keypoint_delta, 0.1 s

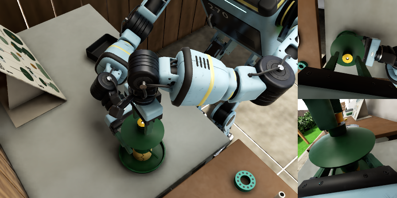R 1 805 442, 59 31 -74, -78 0 -62, 88. L 0 700 442, 0 100 -1, -52 0 85, 50. Camera 889, 2 80 60, 100 -2 0

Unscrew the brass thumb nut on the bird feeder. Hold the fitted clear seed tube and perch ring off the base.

R500500500469500475531500525 L500500500521500466479500534
